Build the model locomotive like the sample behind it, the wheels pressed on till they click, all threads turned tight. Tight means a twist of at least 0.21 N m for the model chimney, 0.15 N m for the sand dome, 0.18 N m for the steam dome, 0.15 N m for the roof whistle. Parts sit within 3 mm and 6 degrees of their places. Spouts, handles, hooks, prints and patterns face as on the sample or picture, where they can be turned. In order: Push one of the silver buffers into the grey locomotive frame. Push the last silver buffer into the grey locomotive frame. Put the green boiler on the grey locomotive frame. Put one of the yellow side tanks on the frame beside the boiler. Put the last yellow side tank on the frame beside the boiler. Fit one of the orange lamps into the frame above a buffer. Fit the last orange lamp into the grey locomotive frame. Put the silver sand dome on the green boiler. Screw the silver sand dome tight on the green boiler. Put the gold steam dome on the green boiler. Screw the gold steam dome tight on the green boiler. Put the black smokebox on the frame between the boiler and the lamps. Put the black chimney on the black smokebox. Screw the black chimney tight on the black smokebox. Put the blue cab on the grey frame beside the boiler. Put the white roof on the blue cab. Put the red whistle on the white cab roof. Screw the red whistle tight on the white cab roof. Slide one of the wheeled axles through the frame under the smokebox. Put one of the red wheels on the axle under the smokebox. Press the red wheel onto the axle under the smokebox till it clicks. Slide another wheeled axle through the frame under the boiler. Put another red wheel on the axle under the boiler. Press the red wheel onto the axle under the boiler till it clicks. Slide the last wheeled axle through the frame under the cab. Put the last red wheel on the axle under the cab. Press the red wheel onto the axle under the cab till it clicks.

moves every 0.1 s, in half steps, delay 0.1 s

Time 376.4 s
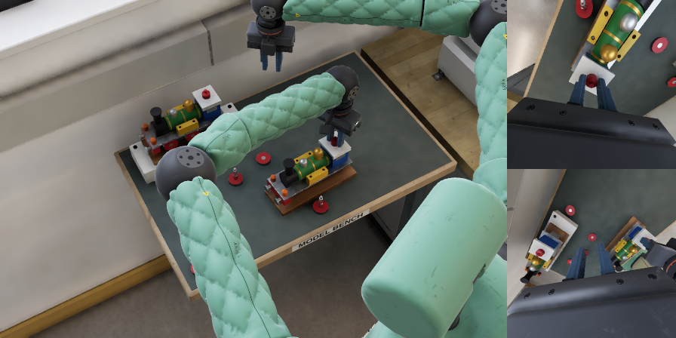C555 R500816555500600500598500482023e623757524 L541854525500600500429500571021e460765432

L497498494500612500500e510526504
L497498494499612501500e514522505
L497498494499612501500
L497498494499610501500e516522507
L497500494499606499500
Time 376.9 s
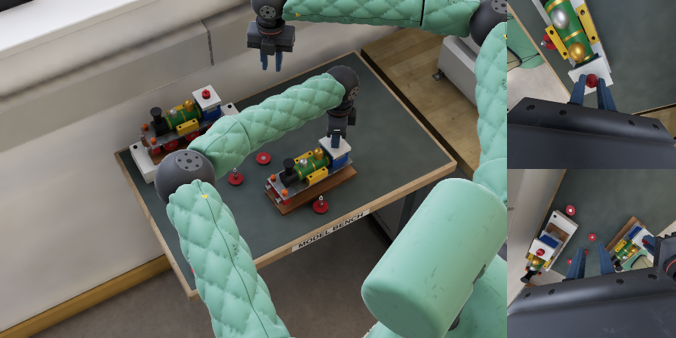C555 R500816555500600500598500482023e623756524 L541855524500600500521500598021e459767431

L497500494499586499500
L498502496499560501500e517516505
L498502496499544501500
L498504496500540500500
L498504496500540500500
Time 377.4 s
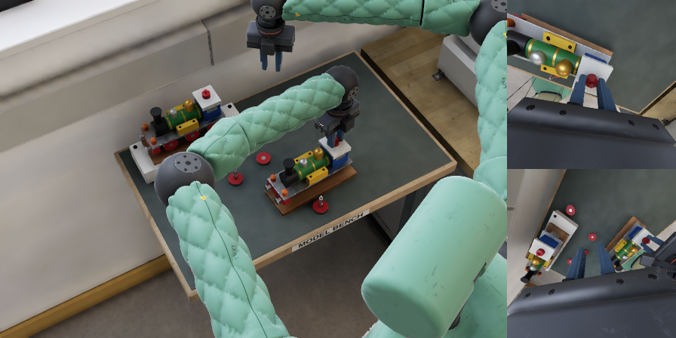C555 R500816555500600500598500482023e623755524 L541855524500600500578500562021e459768431

L498504496500540500500
L498504496500542500500
L498504496500542500500e514514508
L498504496500540500500
L498504496500540500500
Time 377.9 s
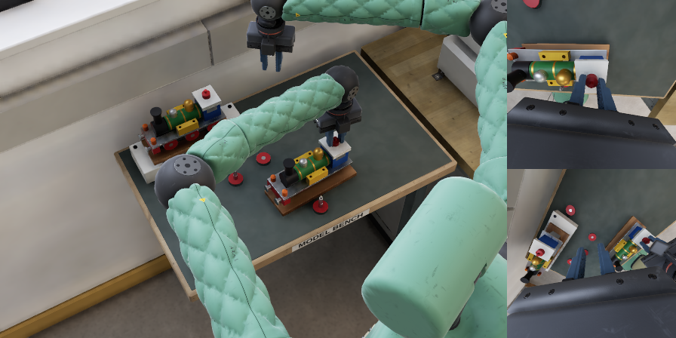C555 R500816555500600500598500482023e623756524 L540855524500600499595500530021e459769431

L498504496500540500500
L498504496500540500500
L498504496500538500500e516514507
L498504496500538500500
L498504496500540500500
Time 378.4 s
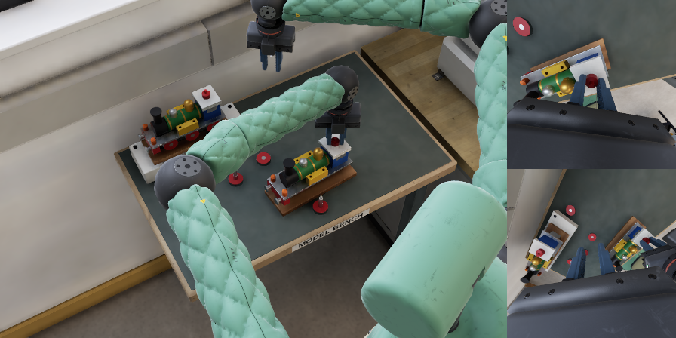C555 R500816555500600500598500482023e623757524 L540855524500600499600500495021e459769431

L498502496500536500510
L498500496500510500508
L498498496500480500500
L501492496500464500500e516506507
L501492496500462500500e516506507
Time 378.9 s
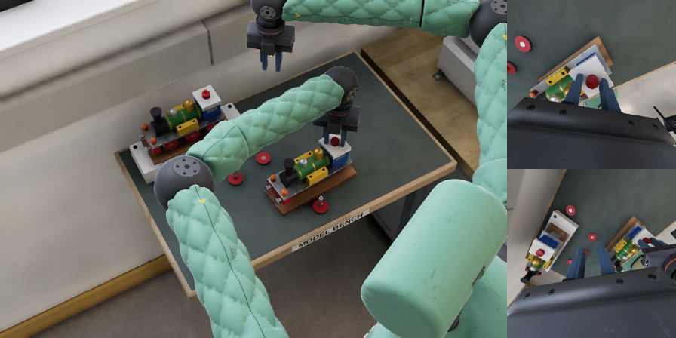C555 R500817555500600500598500482023e623757524 L540855524500600499598500480030e459770431

L501494496501462501500e516508507
L500498497501462501500
L500496497500462500500
L500498497500458500500
L500496497500434500500e514510505
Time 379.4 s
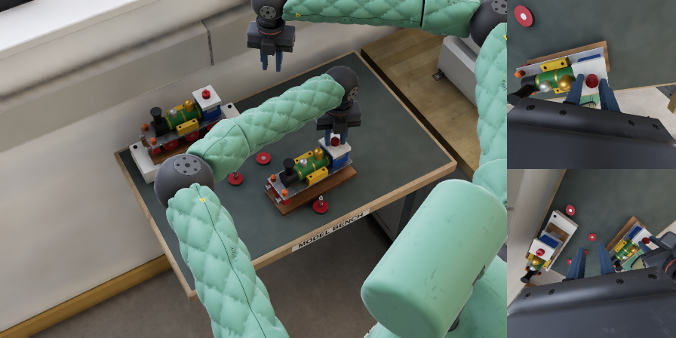C555 R500816555500600500598500482023e623757524 L540855524500600499599500514029e459769431

L500496497500406500500e516506507
Re483504503 L500496497501388501500
L501498496501384501500
L501496496500384500500e516508507
L500500494500384500500
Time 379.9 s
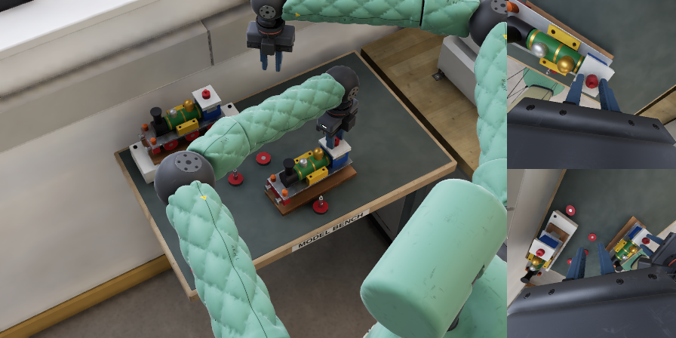C555 R500816555500600500598500482023e623756524 L540854524500600500557500582029e459767431

L500496497500384500500e516508507
L500496497500384500500
L500496497500382500500e519502509
L498496496500388500500
L500494497501424501500
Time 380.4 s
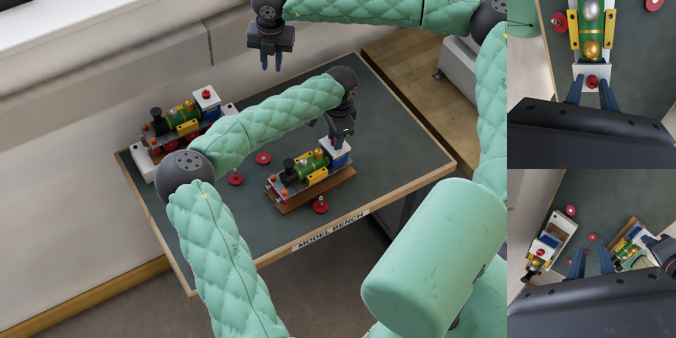C555 R500816555500600500598500482023e623756524 L540855524500600499458501591029e460766431

L500496497500468500500
hold
hold
L498498496500518500482
L498498496500534500500e514514508
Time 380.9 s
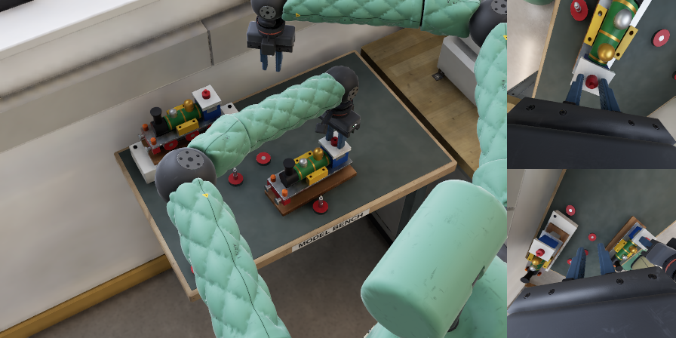C555 R500816555500600500598500482023e623757524 L540855524500600499430501571029e460765432

L500500497500540500500
L501500496500542500500
L501500496500542500500
L501500496500540500500
L500496497500486500500e513510507
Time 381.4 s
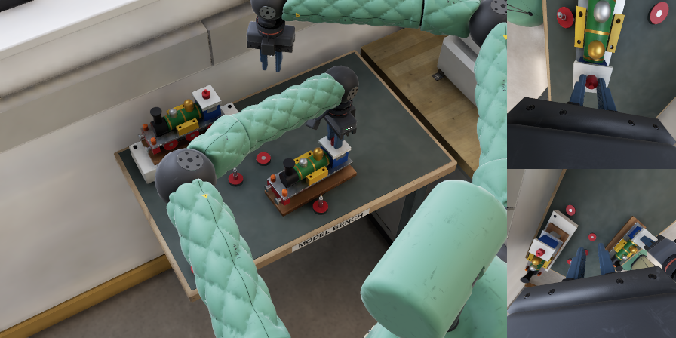C555 R500816555500600500598500482023e623757524 L540855524500600499457501590021e460766431

hold
hold
hold
hold
L500498497500514500500
